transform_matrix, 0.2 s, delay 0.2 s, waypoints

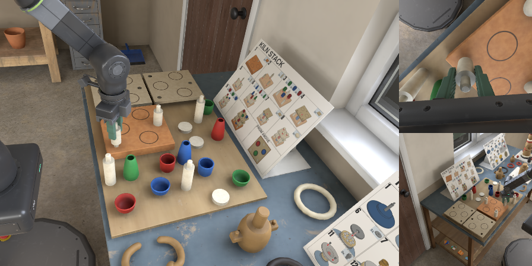R 392 81 101, 0 0 -100, 49 87 0, 29. Base. Camera 386 -615 724, 27 70 -66, 96 -25 13
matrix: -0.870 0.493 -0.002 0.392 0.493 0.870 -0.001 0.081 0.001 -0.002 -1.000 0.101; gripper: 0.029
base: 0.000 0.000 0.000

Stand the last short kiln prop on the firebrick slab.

matrix: -0.867 0.498 0.000 0.391 0.498 0.867 0.002 0.081 0.001 0.002 -1.000 0.094; gripper: 0.024
